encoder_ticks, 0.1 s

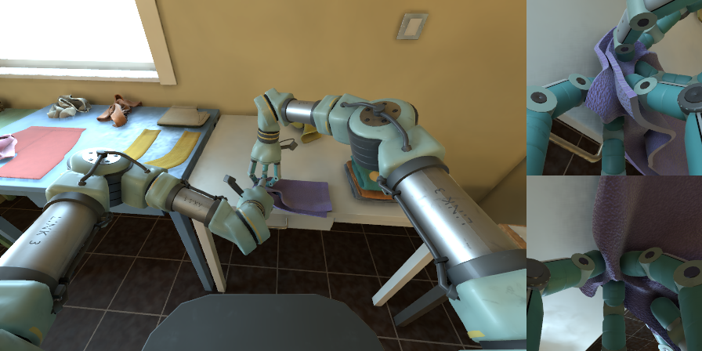R joints 99 0 -115 49 -88 94 20, 603 -2 844, -9 8 -99, -99 9 10, 10, tips 0 -14 144, 11 7 144, -11 6 144. L joints 85 17 -109 122 54 -114 -48, 547 10 848, 86 -10 -50, 45 -30 84, 9, tips 0 15 145, 9 -6 143, -10 -7 144. Torso joints 262. Base. Head 0 41. Camera 111 0 1305, 75 0 -66, 0 -100 0
3172,2050,736,2602,1052,3113,2273,10,0,-14,144,11,7,144,-11,6,144,3016,2239,806,3442,2661,752,1502,9,0,15,145,9,-6,143,-10,-7,144,262,0,0,2048,2047,2517

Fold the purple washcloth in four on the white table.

3185,2075,750,2625,1062,3111,2270,0,0,-8,142,3,2,140,-3,2,140,3061,2222,794,3447,2699,758,1424,0,0,9,143,6,-3,141,-4,-3,141,262,0,0,2048,2047,2518
